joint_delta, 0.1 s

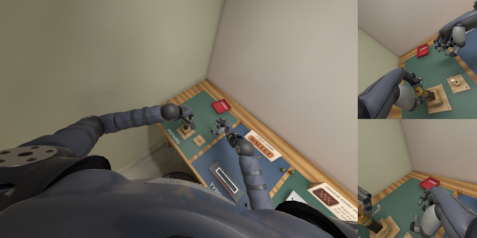R joints -13 16 -12 114 24 -41 47, 460 -113 120, 23 69 -68, 95 -31 0, 11, tips 17 28 107, 18 66 108, 6 43 74, -10 40 66, -22 39 60. L joints 37 33 -68 115 21 -70 46, 450 40 145, -1 0 -100, -89 46 0, 17, tips 16 -30 124, 24 -62 126, 6 -62 125, -10 -42 56, -22 -42 51. Torso joints 859. Base. Head 12 60. Camera 116 14 734, 49 10 -86, 21 -98 0

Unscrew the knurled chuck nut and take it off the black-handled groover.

R500500500500500500500499t500500500i500499500m500500500r500500499l500500500 L449412526494345310693485t501484495i498508498m500508497r500501500l500500501 B500500500
